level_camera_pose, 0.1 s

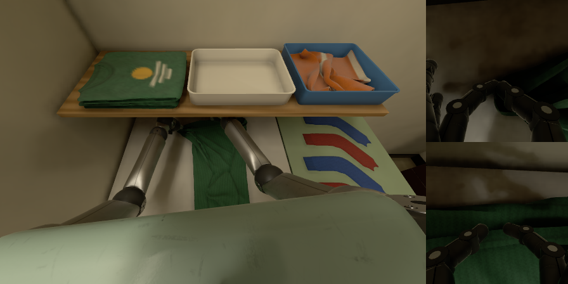R 42 705 586, -2 89 46, 99 -4 12, 17, tips 0 -20 144, 23 101 130, 0 15 145, -23 98 133. L -226 731 548, -4 86 50, 99 10 -10, 0, tips 0 7 144, 23 -78 145, 0 -4 148, -23 -78 146. Base. Head -6 59. Camera 1511, 0 86 52, 100 0 0
R510676397498589546599496512017t500500500i500500500m500500500r500500500 L444683387496586550599510490000t500500500i500500500m500500500r500500500 B500500500 E500500

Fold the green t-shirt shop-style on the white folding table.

R516676395497588547599496513029t500495502i500501499m500508502r500504496 L444683387496586550599511490000t500486494i500500499m500527484r500501500
